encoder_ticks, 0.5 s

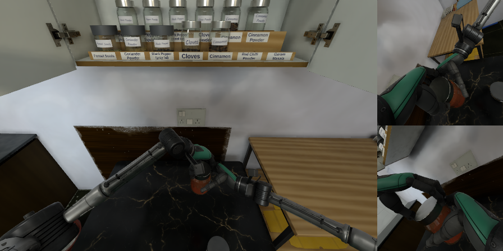R joints 24 50 -60 94 -10 19 135, 440 -50 1031, -8 97 -23, 100 8 1, 96, tips 15 -13 123, 21 101 126, 4 107 125, -13 107 121, -28 104 103. L joints 38 20 -51 104 42 -73 2, 433 -48 1070, 1 0 -100, -57 82 0, 65, tips 15 -9 124, 21 -89 125, 4 -90 125, -13 -83 122, -27 -83 111. Torso joints 455. Base. Head 0 36. Camera 89 0 1530, 81 0 -58, 0 -100 0
2325,2614,1367,3113,1938,2266,3588,96,15,-13,123,21,101,126,4,107,125,-13,107,121,-28,104,103,2484,2281,1466,3234,2529,1214,2075,65,15,-9,124,21,-89,125,4,-90,125,-13,-83,122,-27,-83,111,455,0,0,2048,2047,2452

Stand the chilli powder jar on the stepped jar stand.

2325,2615,1367,3114,1938,2265,3588,62,15,-3,124,21,88,126,4,84,125,-13,89,121,-28,89,109,2484,2281,1466,3236,2529,1212,2075,51,18,-50,114,20,-63,123,4,-75,123,-12,-79,122,-27,-85,109,455,0,0,2048,2048,2452
